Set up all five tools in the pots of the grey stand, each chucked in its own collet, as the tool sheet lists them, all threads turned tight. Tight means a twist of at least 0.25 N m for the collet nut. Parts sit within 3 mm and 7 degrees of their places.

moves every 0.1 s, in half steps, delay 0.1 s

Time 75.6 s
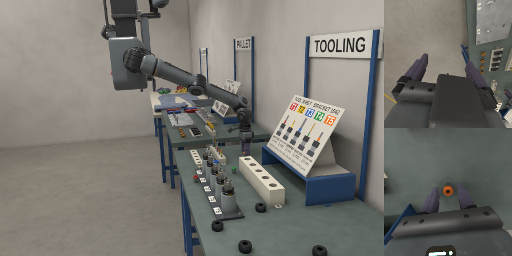C514 R569647674500600500483500598045e504543657 L410571838500600500597500475094e358461802

R502500499500500500460
R500500500500500500460e506494491
Re506494491
R502500499500500500470
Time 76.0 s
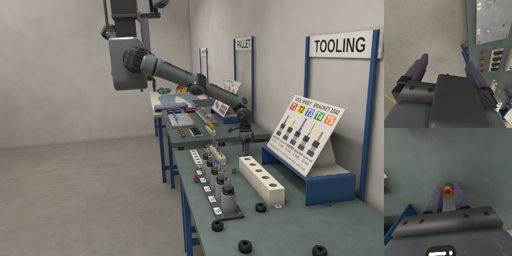C514 R570647674500600500483500598024e505542656 L410571838500600500597500475094e358461802

hold
hold
hold
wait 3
R498480497
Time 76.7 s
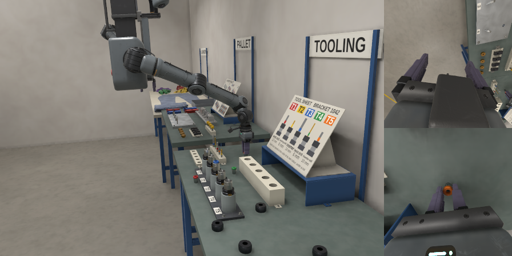C514 R570647674500600500483500598024e505542656 L410571838500600500597500475094e358461802

R497458492
R498436474
R493424453
R489428434
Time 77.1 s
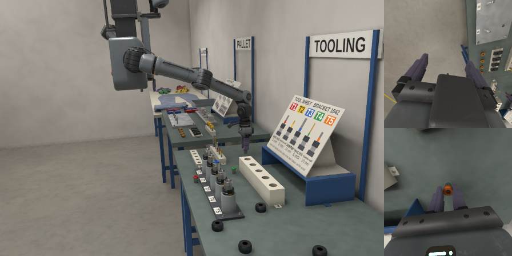C514 R569638670500600499483501598024e511535642 L410571838500600500597500475094e358461802

R483442416
R479456404e494462383
R479468397e484468393
R479476397e475476402
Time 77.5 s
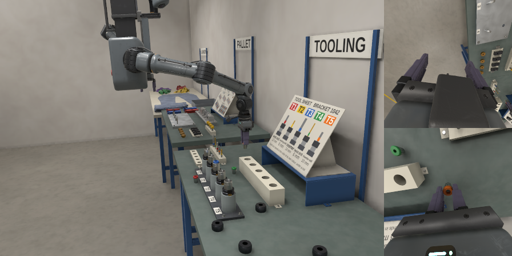C514 R565625648500600500482500598024e512523609 L410571837500600500597500475094e358461802

R479482397e471480410
R479484394e465480414
R479484394e462482421
R481484395e459482426
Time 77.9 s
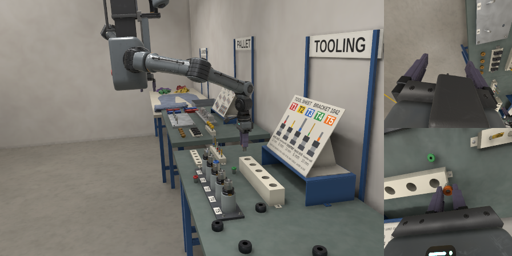C514 R560621628500600500482500598024e506520594 L410571838500600500597500475094e358461802

R479486397e459482433
R479484394e457484437
R481484395e456486443
R481484395e455486449
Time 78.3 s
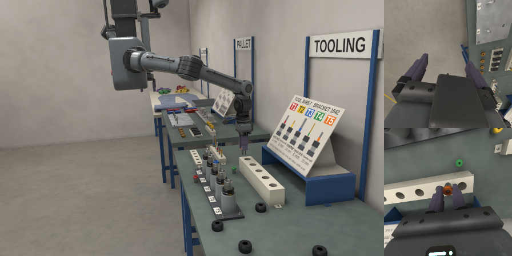C514 R555618602500600500482500598024e495516576 L410571838500600500597500475094e358461802

R479484397e460484455
R478484395
R481484395
R481484395
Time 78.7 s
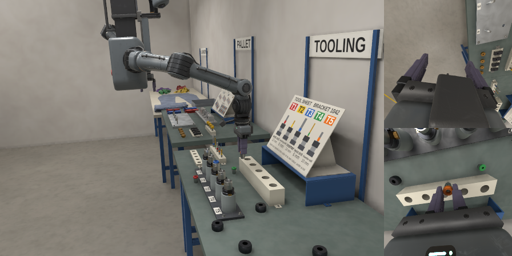C514 R551614578500600500482500598024e486513566 L410571837500600500597500475094e358461802

R478484395
R476484396
R472484397
R466486399
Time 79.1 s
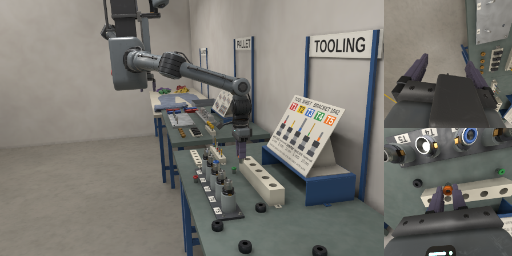C514 R546611558500600500482500598024e480512562 L410571838500600500597500475094e358461802

R458488402
R453492405
R450494408
R453498418
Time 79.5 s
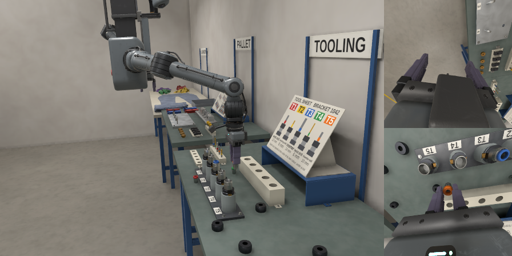C514 R537609537500600500482500598024e472511557 L410571838500600500597500475094e358461802

R461504432
R474510454
R487512475
R495510489
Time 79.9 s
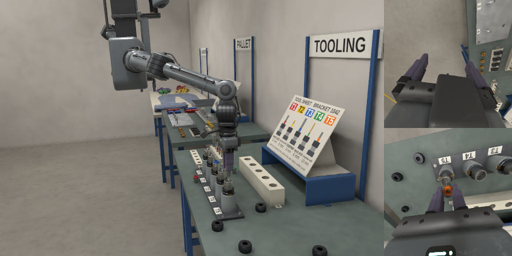C514 R529610524500600500482500598024e469512555 L410571838500600500597500475094e358461802

R498504497
hold
hold
hold
R500514500
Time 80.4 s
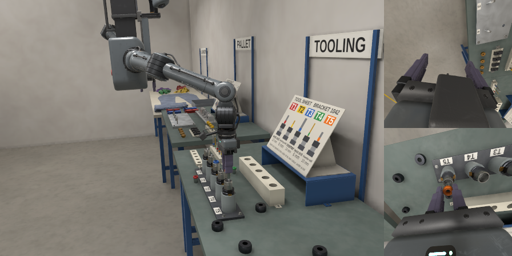C514 R529611523500600500482500598024e469512555 L410571838500600500597500475094e358461802

R500526500
R500532500
R500530500
R500524500502500499500
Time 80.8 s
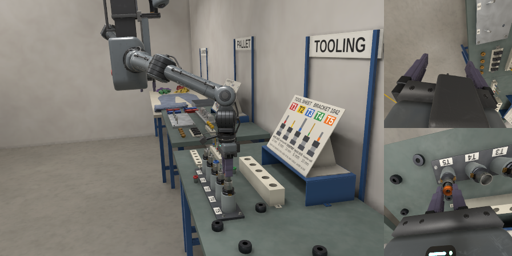C514 R529616523500600500483500598024e470514556 L410571838500600500597500475094e358461802

R502518499
R500514500500500500500
R500510500
hold
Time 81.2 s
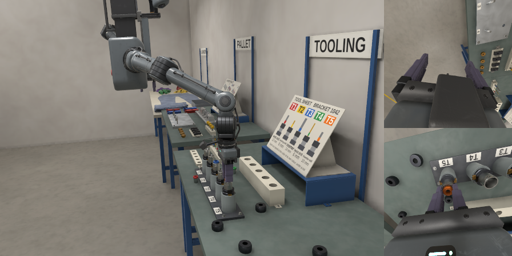C514 R529620523500600500483500598024e472516557 L410571837500600500597500475094e358461802

hold
R500504500500500500515
hold
hold
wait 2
